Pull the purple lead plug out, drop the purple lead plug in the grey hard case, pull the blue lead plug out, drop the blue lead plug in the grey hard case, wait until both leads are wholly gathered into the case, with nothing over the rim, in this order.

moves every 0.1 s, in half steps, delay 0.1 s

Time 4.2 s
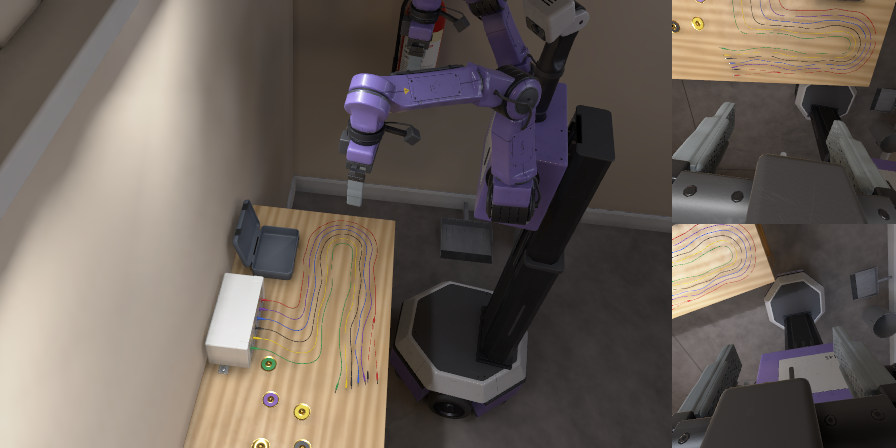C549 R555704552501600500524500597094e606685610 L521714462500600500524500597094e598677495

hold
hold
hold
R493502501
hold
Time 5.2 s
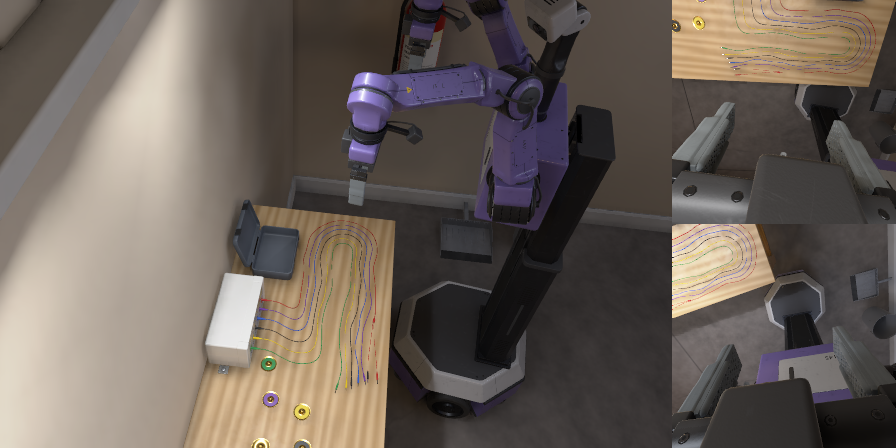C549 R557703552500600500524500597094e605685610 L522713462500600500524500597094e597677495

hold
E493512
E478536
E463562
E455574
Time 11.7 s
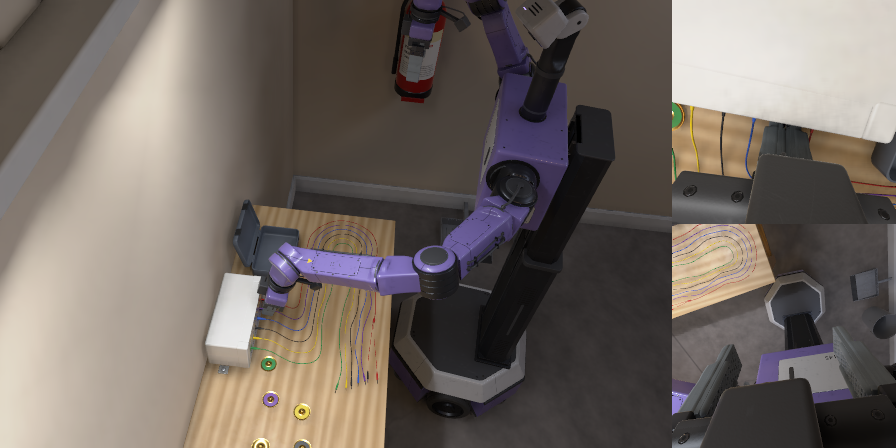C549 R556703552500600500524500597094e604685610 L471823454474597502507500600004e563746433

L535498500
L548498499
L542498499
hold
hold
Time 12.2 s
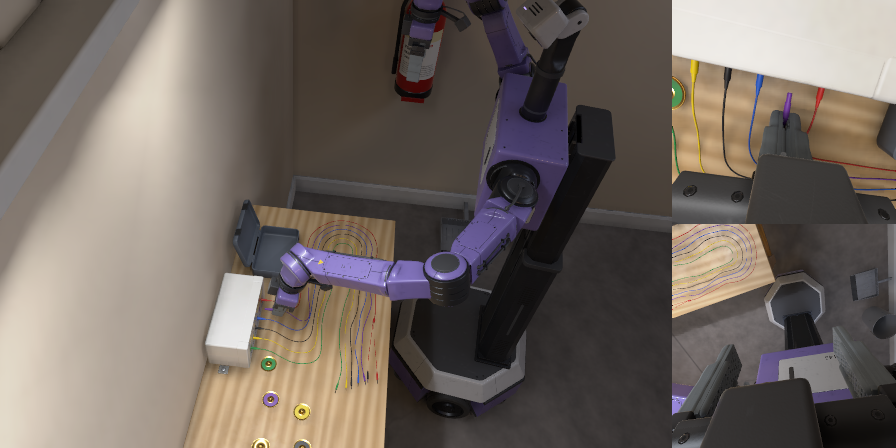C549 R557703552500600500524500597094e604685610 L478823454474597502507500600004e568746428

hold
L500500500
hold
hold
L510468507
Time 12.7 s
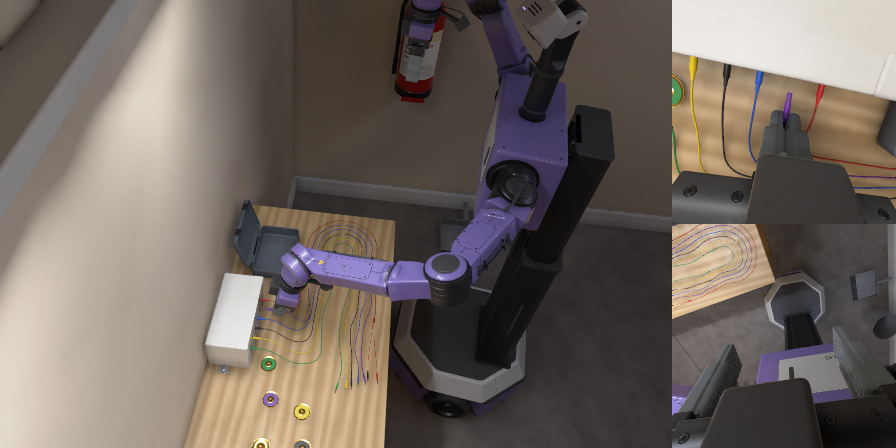C549 R556703552500600500524500597094e605685610 L478823454474597502507500600004e569746428

L517442519502502501500e524496482
L517430544
L512442570
L499464599500502500500
L487484621
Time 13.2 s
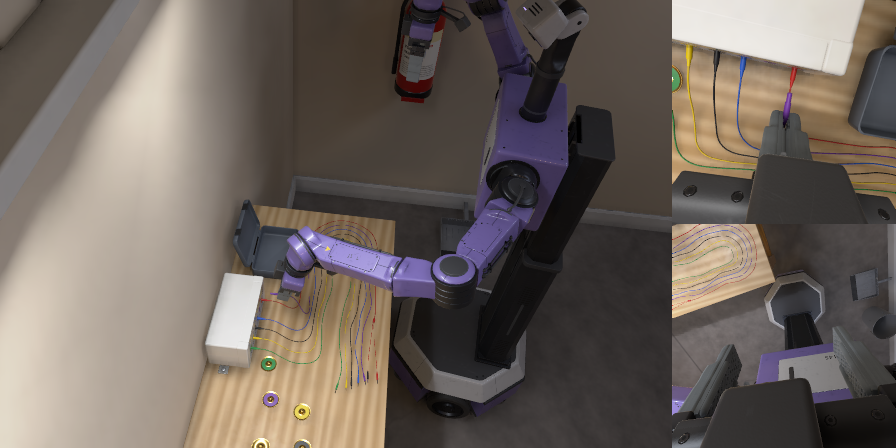C549 R556703552500600500524500597094e605685610 L481813461474596503508499600004e571745426

L480496631500504500500
L479504633500504500500e433492562
L482512630e436498565
L484524622e439504568
L485538606e449512563
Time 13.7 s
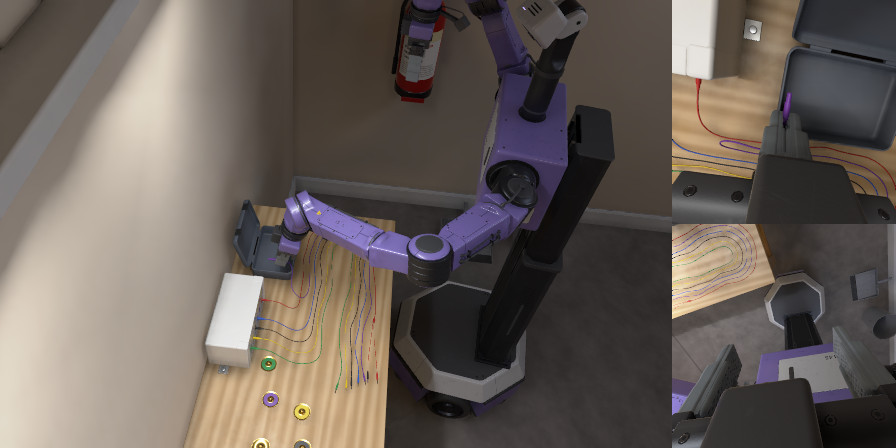C549 R556703552500600500524500597094e605685610 L477813488474597503510500600004e559742437

L486554587e457518558
L487568561
L491572539500502500537
L495554517
L498528508
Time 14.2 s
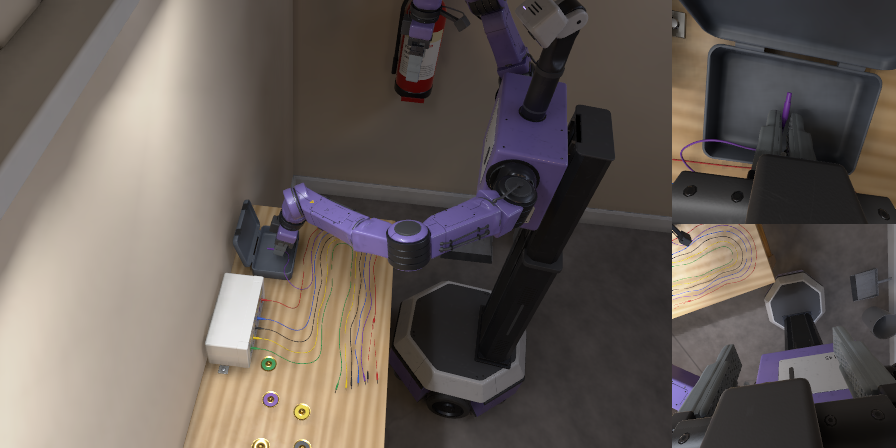C549 R556704552500600500524500597094e604685610 L475825504475597503510500599025e550746450

hold
hold
hold
hold
hold
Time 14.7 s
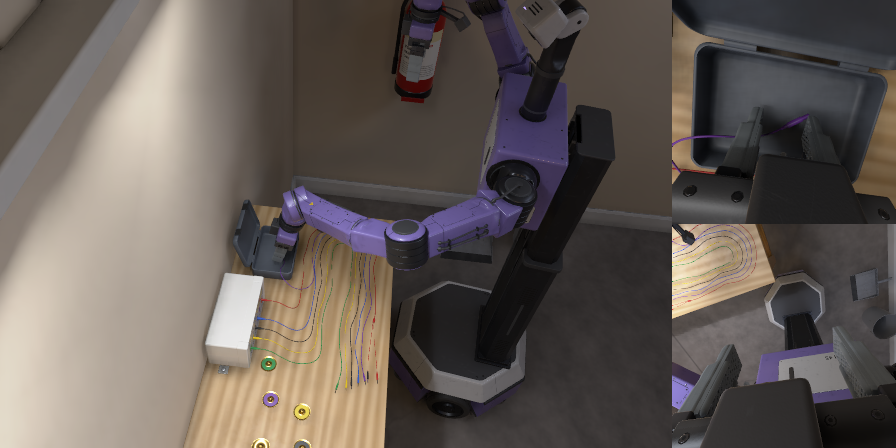C549 R556703552500600500524500597094e604685610 L475827504474597503511500599041e549747451

L502458501
L505420504500500500472
L520400518499502498500e510460486
L538414534498506493500e506470493
L558438552497510487500
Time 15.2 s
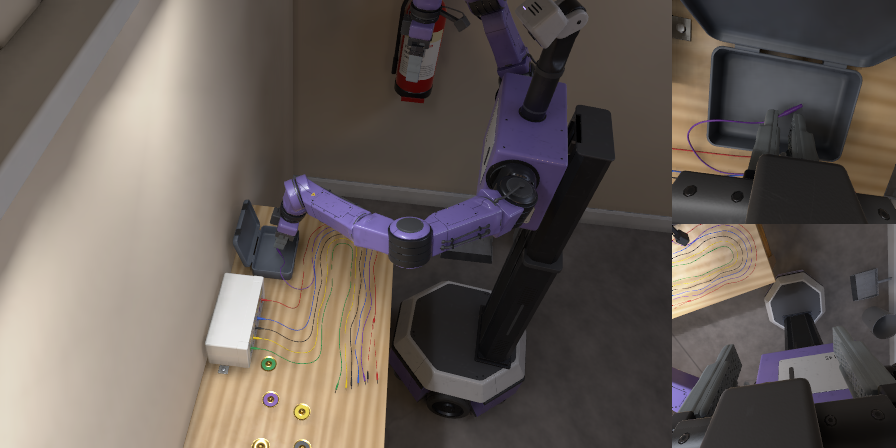C549 R556703552500600500524500597094e604685610 L476815506475597503511500599013e550743449

L571460566499512483500
L586480578497514481500
L596492587495514480500
L604500589494516478500e480488540
L604506587496516478500
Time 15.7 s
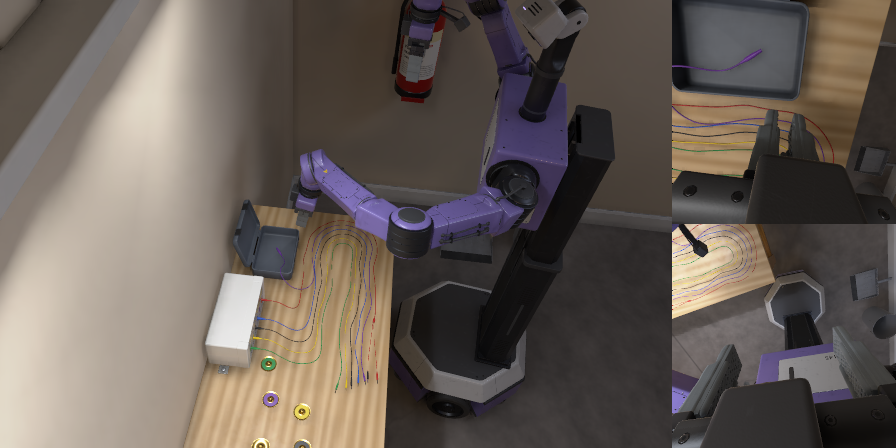C549 R556703552500600500524500597094e604685610 L493809520486599503520500598013e550738452

L605516579497514481500
L601528568497512482500
L601546549497508487500e490508520
L593558530498506491500e493520509
L567548514
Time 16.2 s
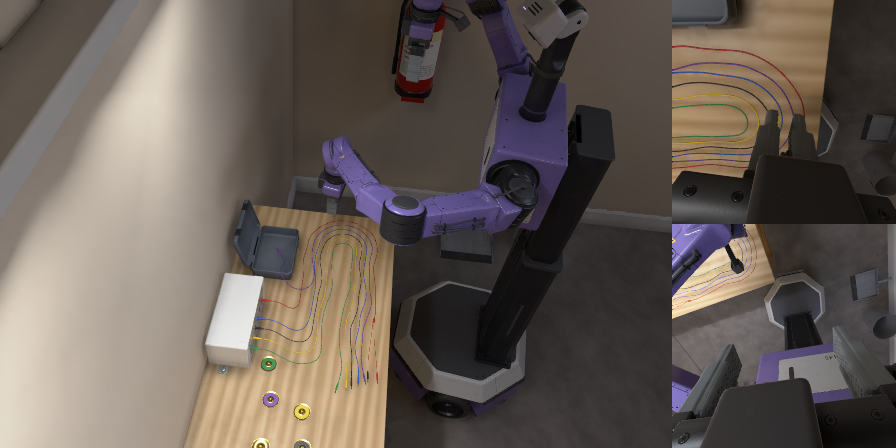C549 R556703552500600500524500597094e604685610 L514814534499600500529500596013e546736459

L536526506
hold
hold
hold
L511522499500496500495
L523544500501494498500
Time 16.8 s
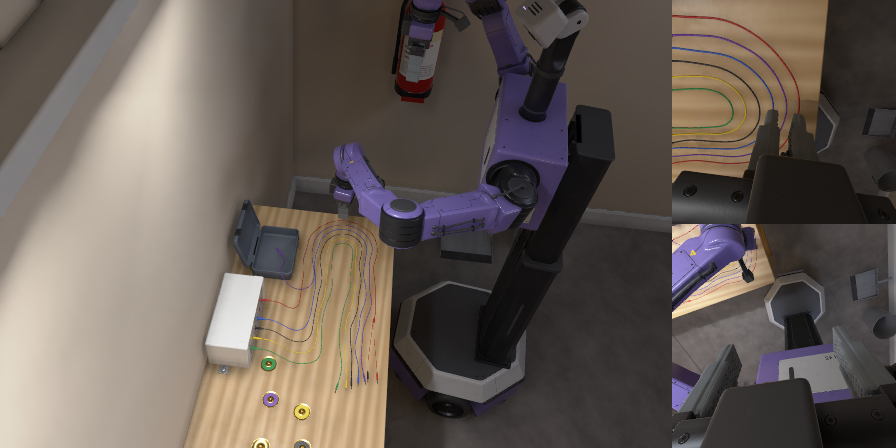C549 R556703552500600500524500597094e604685610 L521819535500600500530500595013e546739459

L529558500501494498500
L527552501501494498500
L518540501e497522503
L511530499
L506522500
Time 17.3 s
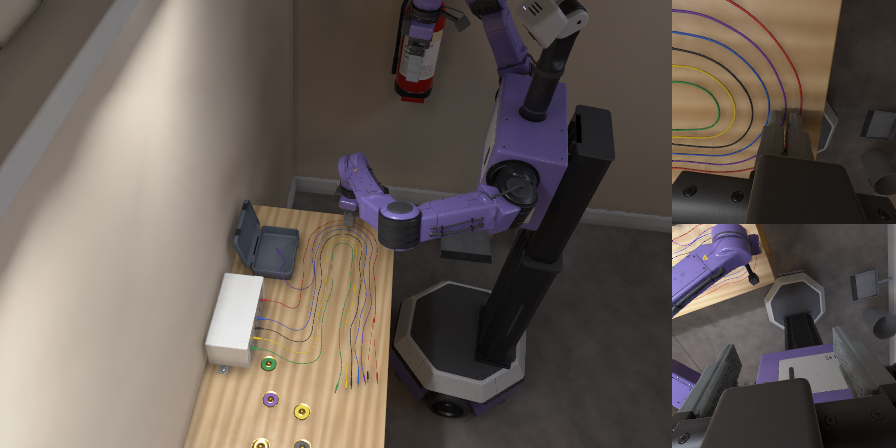C549 R556703552500600500524500597094e604685610 L525828535501600500526500597007e545742460

L502516499
hold
L500504500
L500502500500500500493
hold
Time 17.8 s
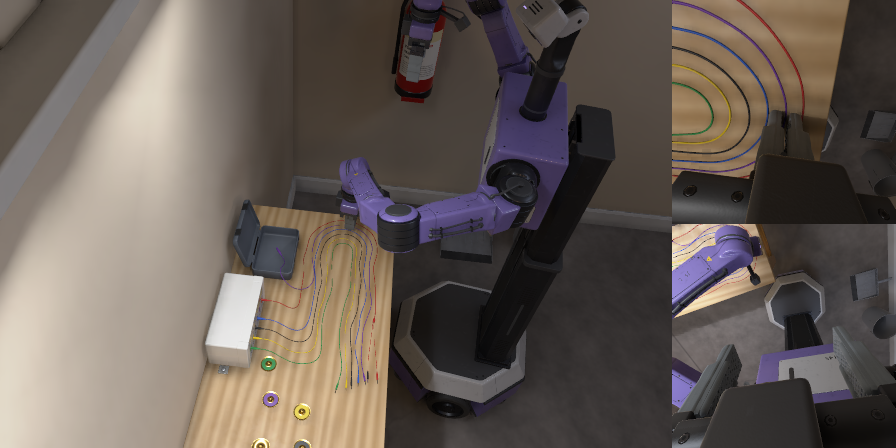C549 R556703552500600500524500597094e604685611 L526831535501600500526499597007e545744460

hold
hold
L499500502
L499492502
L500480500
L497460487
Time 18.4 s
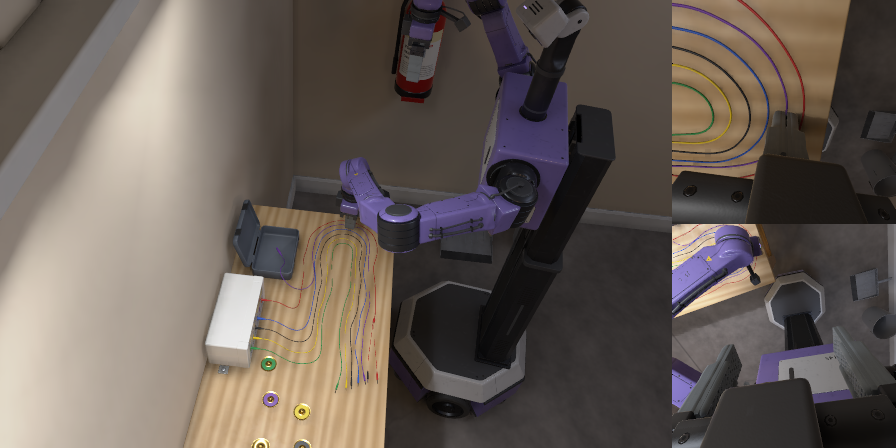C549 R556703552500600500524500597094e604685611 L526831535501600500526500597000e545744460

L494448476
L494456476
hold
hold
hold
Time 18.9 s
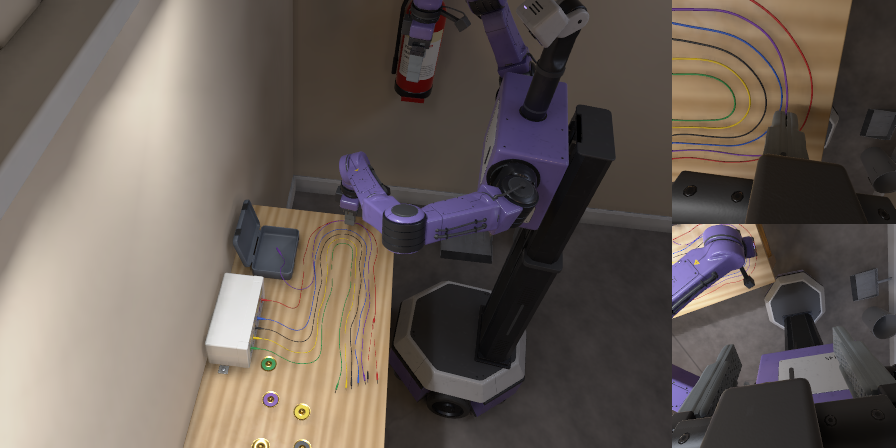C549 R556703552500600500524500597094e604685611 L525823532500600501526499597000e547739456

hold
hold
L497458489500486506500e512486479
L494418478502474515500e525466461
L490384470505462520500e538450446
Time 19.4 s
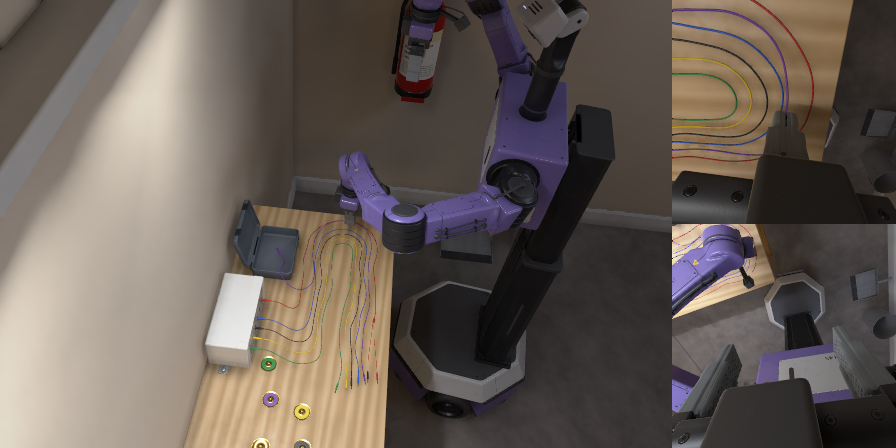C549 R556703552500600500524500597094e604685611 L525822532500600500525500597000e548739456

L491376466504460522500e542444447
L485374465507460521500e545448450
L480374461507460521500e546452453
L472374459509462521500e548460455
L468374458511462522500e547468459
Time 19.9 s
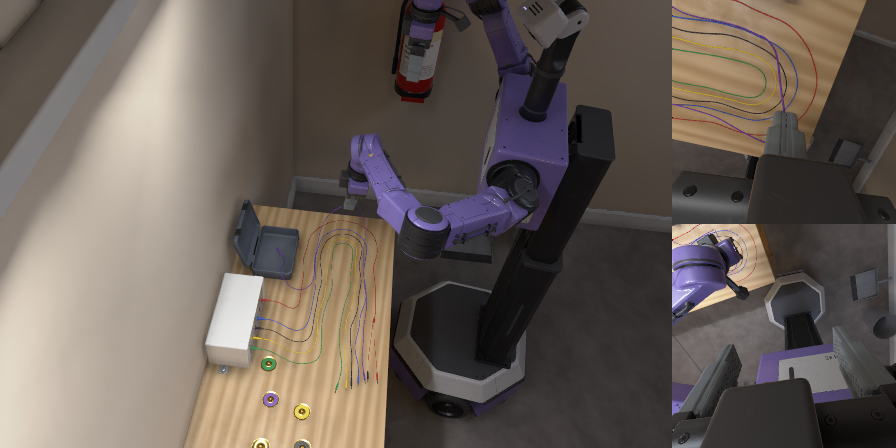C549 R556703552500600500524500597094e604685610 L522797525484599503497497600000e556729444

L462376456512462522500e546474461
L459376455512464522500e543478466
L457376455512464522500e539478471
L455376454512464524500e533480480
L452378457512464522500
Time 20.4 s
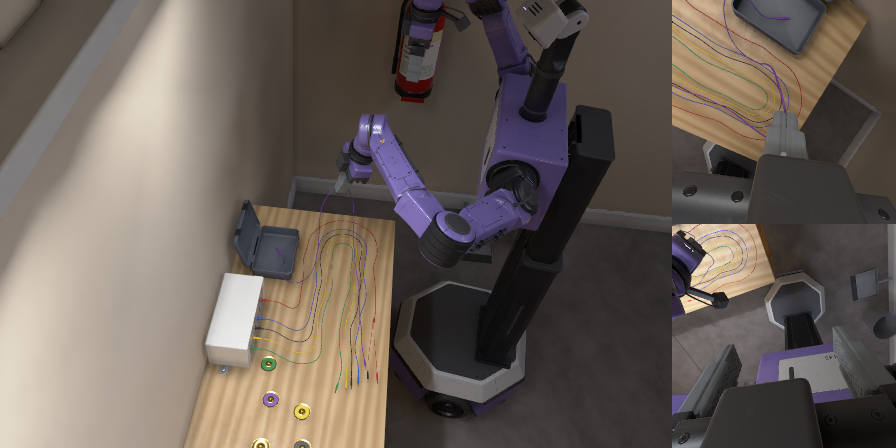C549 R556703552500600500524500597094e604685610 L514771515468595505472485595000e566723436

L446380462514466523500
L437382472515468521500
L431384481517470519500
L422386489517470519500e491468526
L417388493518472517500e485470533
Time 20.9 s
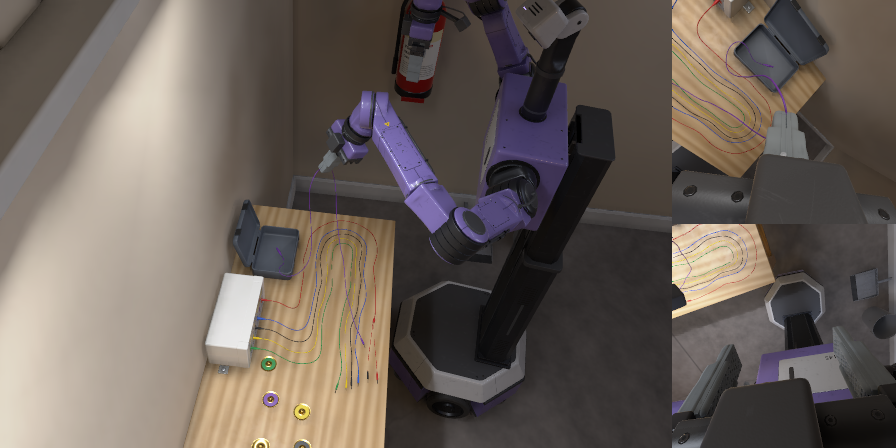C549 R556703552500600500524500597094e605685610 L502746508453588506454470583000e570718435

L416388495518472517500
L418388496517476519500
L426388496515480521500
L437388497513484520500e486468544
L446386499509490521500e488470542
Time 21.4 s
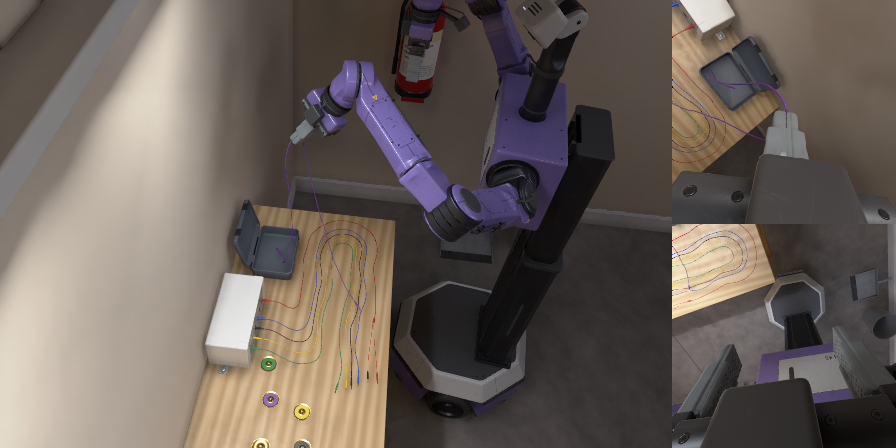C549 R556704552500600500524500597094e604685610 L485722507441581506444453568000e567710444

L454388500505494520500e490472543
L461390499502498521500e494470542
L469396500503500519500e497472539
L479404500501500517500e500474535
L487412501501500517500e499476533
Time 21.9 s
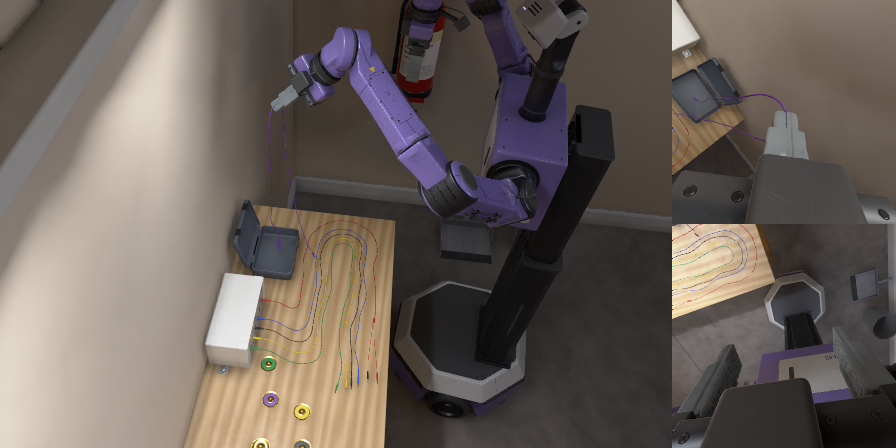C549 R556704552500600500524500597094e605685610 L475699507431572507447443563000e565703453

L494420500500500515500
L498428501501500513500
L499450502
L499474502
hold
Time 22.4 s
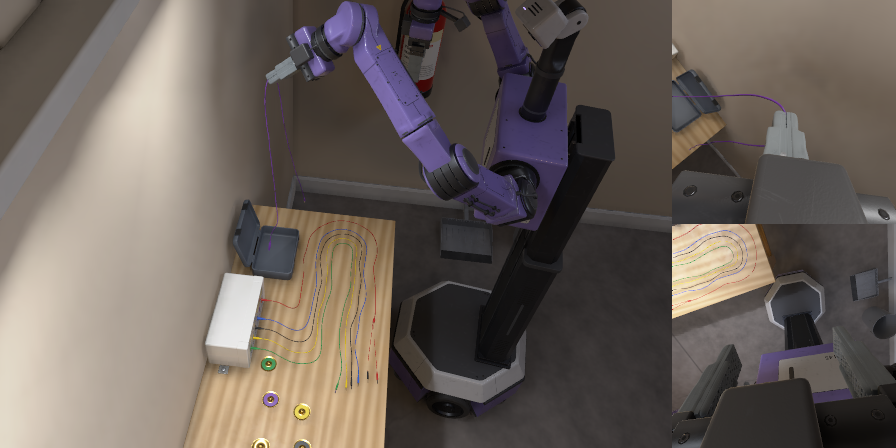C549 R556703552500600500524500597094e605685610 L474683507424565508453438563000e566699460

hold
hold
hold
hold
hold
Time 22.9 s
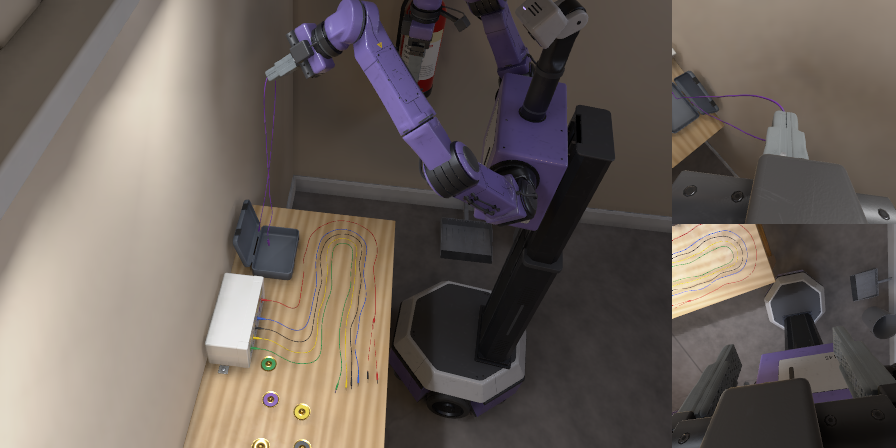C549 R556703552500600500524500597094e605685610 L473682507424564508453438563000e566698460

hold
hold
hold
hold
hold
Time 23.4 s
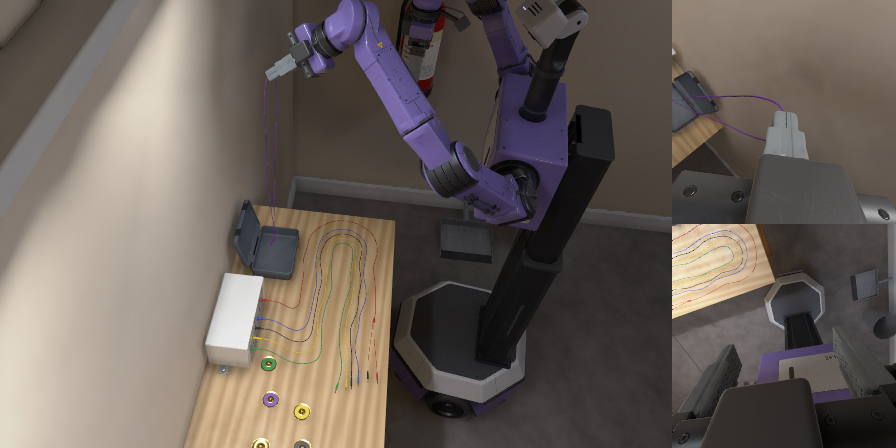C549 R556703552500600500524500597094e605685610 L473682507424564508453438563000e566698460

hold
hold
hold
hold
hold
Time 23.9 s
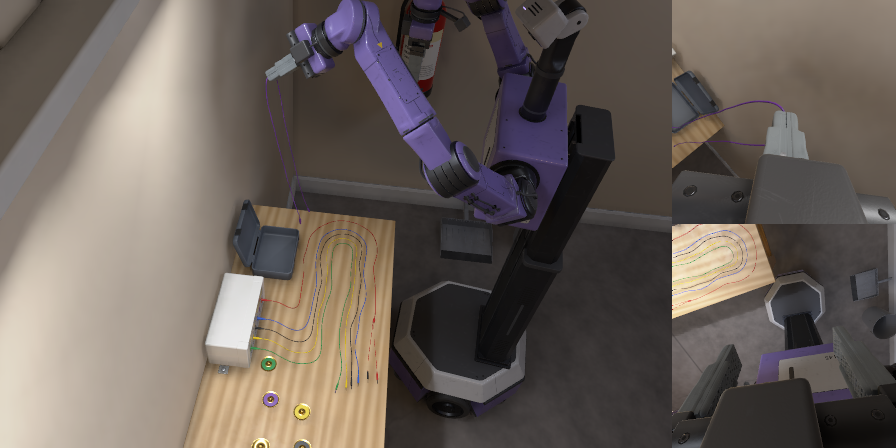C549 R556703552500600500524500597094e605685610 L473682507424564508453438563000e566698460

hold
hold
hold
hold
hold
